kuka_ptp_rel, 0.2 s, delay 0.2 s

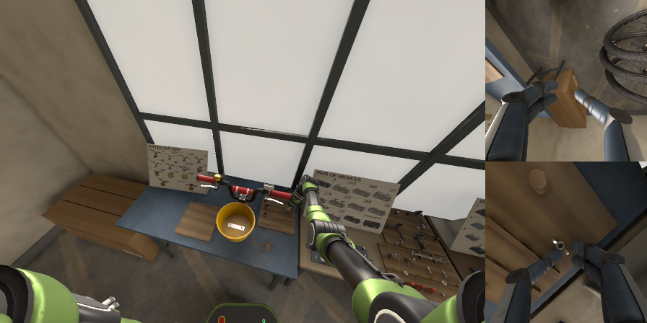R joints 12 36 40 25 -99 38, 638 -293 808, 16 -4 -99, 59 -80 12, 14, tips 0 -16 145, 12 15 147, -12 15 147. L joints 76 -30 138 -20 -80 -111, 150 473 942, 34 13 -93, -74 65 -18, 25, tips 0 22 145, 12 -21 147, -12 -21 147. Torso joints 693. Base. Camera 115 0 1703, 72 1 -69, 1 -100 0

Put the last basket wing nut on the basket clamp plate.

R: PTP_REL {A1 0.00, A2 -0.03, A3 0.07, A4 0.00, A5 -0.03, A6 0.01}
R: GRIP(4.3)
R: SET_thumb({thumb_x 0.0, thumb_y 2.2, thumb_z -0.1})
R: SET_index({index_x 0.0, index_y -2.7, index_z -0.1})
R: SET_middle({middle_x 0.0, middle_y -2.7, middle_z 0.0})
